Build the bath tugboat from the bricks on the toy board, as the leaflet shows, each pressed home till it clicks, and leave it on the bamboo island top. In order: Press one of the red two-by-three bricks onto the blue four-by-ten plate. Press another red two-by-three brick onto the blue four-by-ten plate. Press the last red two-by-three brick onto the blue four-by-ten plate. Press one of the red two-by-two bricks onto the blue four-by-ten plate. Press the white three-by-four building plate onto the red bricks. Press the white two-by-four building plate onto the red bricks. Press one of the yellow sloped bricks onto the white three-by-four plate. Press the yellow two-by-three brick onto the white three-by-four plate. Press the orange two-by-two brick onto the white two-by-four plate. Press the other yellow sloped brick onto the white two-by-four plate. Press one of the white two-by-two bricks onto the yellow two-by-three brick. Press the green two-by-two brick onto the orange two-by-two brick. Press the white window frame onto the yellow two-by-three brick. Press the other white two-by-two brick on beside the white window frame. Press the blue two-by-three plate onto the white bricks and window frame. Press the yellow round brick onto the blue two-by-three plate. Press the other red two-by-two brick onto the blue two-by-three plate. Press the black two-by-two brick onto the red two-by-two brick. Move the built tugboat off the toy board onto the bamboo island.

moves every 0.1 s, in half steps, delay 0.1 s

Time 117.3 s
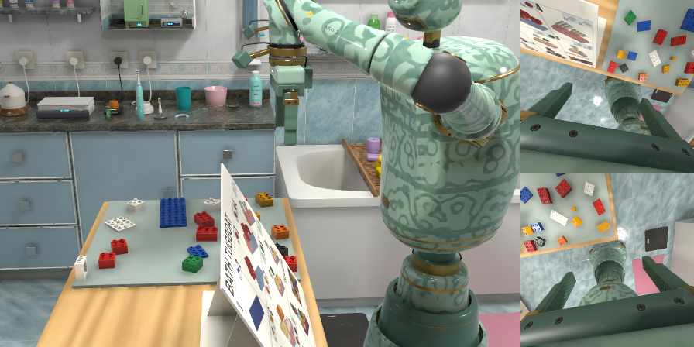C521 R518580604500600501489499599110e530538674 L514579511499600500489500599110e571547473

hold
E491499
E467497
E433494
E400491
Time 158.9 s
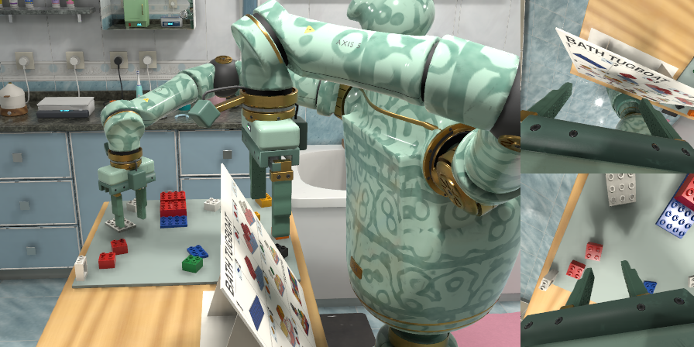C521 R432635534501600500576499565045e480570584 L505579422500600499478501597110e569535390

R465512447501566502500
R468516449501564502500
R477518461499548502500
R486520477499530502500
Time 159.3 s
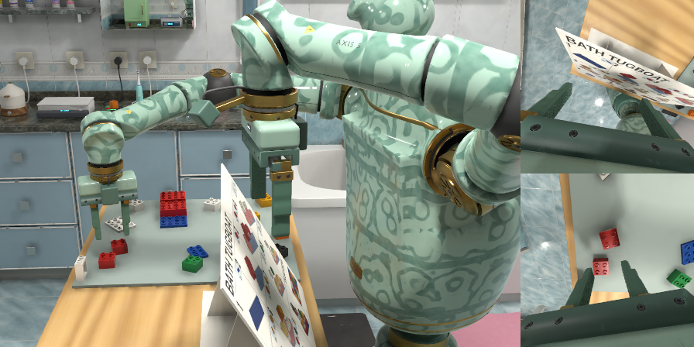C521 R425639523501600500597499523045e479574568 L505579422500600499478501597110e569535390

R492524492501514502500
R497524497
R500516500
hold
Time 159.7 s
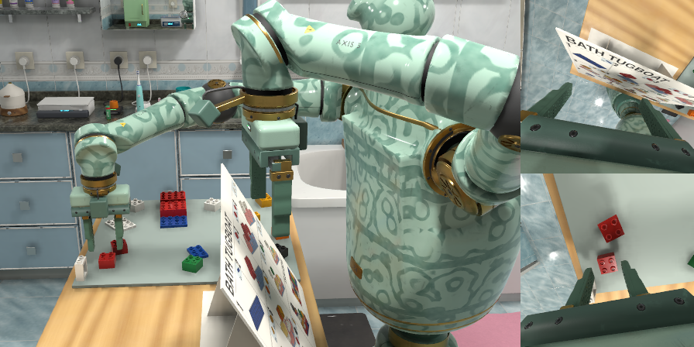C521 R424644521500600500599500514045e479578565 L505579422500600499478501597110e569535390

hold
hold
hold
R502510499
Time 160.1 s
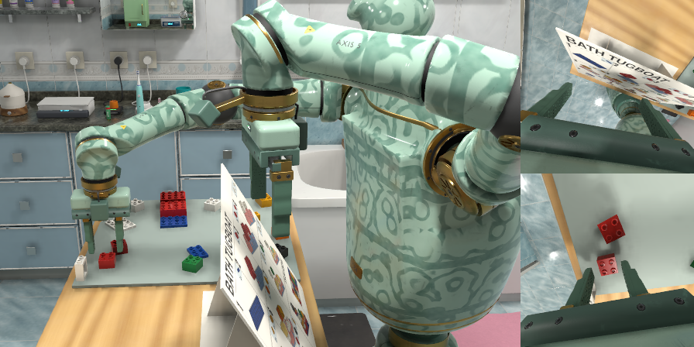C521 R424644521500600500599500514045e479578566 L505579422500600499478500597110e569535390

R502522499
R502524499
R502518499
R502512499
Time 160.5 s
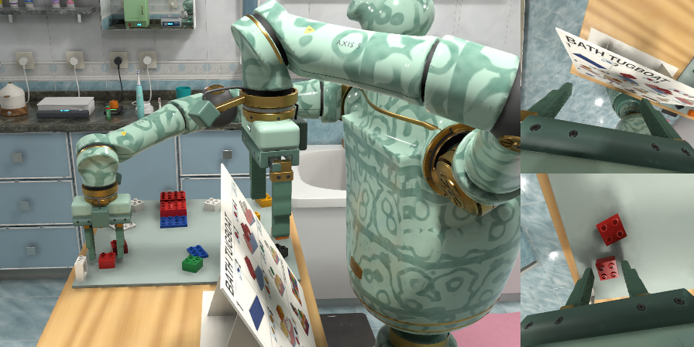C521 R424648521500600500599500514045e479580565 L505579422500600500478500597110e569535390

R502508499
hold
hold
R501498502500500500474
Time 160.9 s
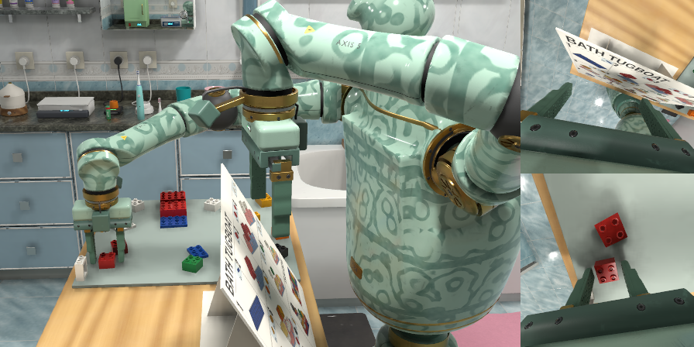C521 R424650521500600500599500514045e479581565 L505579422500600500478500597110e569535390

hold
hold
hold
R502496499
R500476500
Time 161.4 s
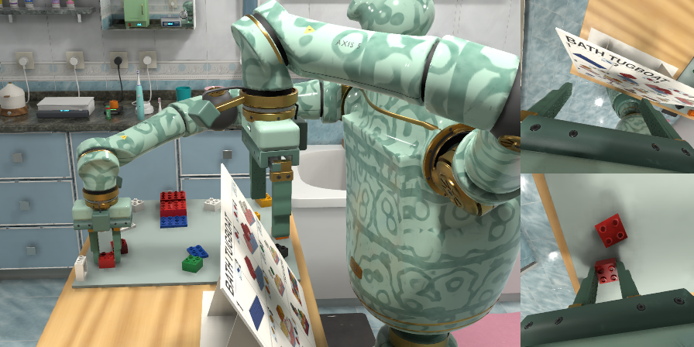C521 R424649521500600500599500514030e479581565 L505579422500600500478500597110e569535390

R501456502
R508448514
R519454532
R534460559
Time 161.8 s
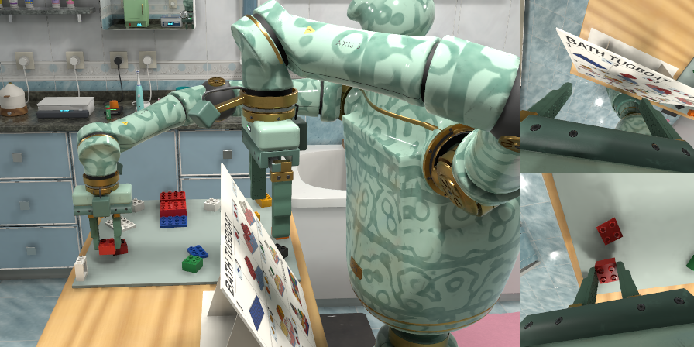C521 R425640524499600500599501514030e479574571 L505579422500600500478500597110e569535390

R549466584
R557474597
R557482597499500498500
R557490597
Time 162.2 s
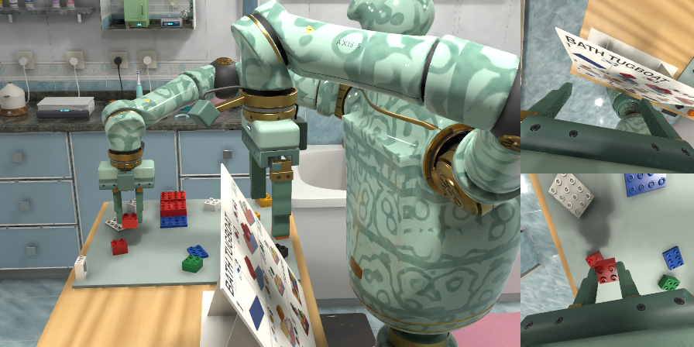C521 R436634543499600500599501514030e483568597 L505579422500600500478500597110e569535390

R555498597
R555504597
R553512591
R542522572
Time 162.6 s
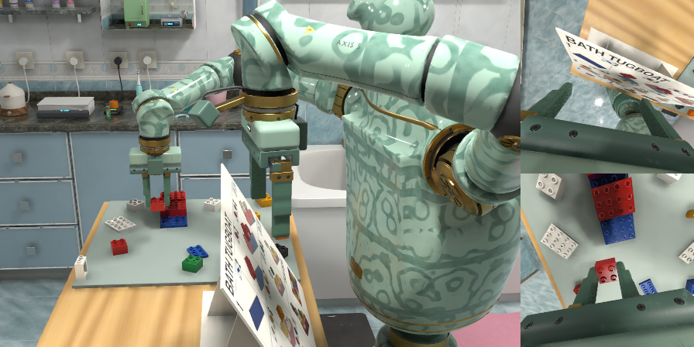C521 R448635563499600500599501514030e494568617 L505579422500600500478500597110e569535389

R529532546
R514544521
R504548507
R502530501
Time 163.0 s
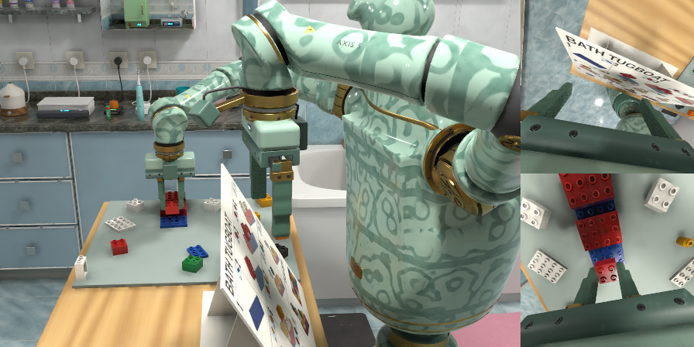C521 R451644569500600500599500514030e497572622 L505579422500600500478500597110e569535389

R502510499
hold
hold
R502506501
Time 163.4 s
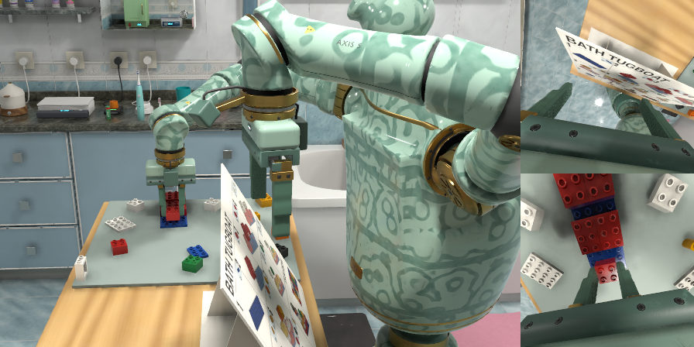C521 R452645569500600500599500514030e497573622 L505579422500600499478500597110e569535390

R502512501
R502514501
R502512501
R502514501
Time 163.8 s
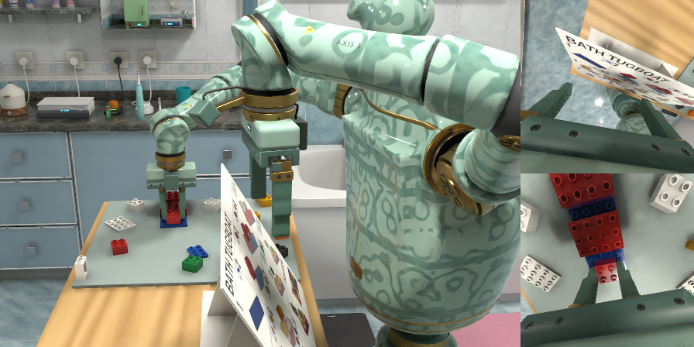C521 R452648569500600500599500514030e497574622 L505579422500600499478500597110e569535390

R502520499
R502524499
R502524501
R502526501
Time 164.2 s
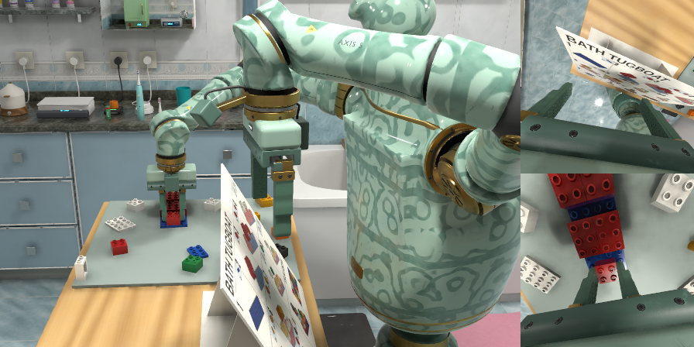C521 R452648569499600500599501514030e497574622 L506579422500600500478500597110e569535390

hold
hold
R502512501
R502502501499500498511
R502500499
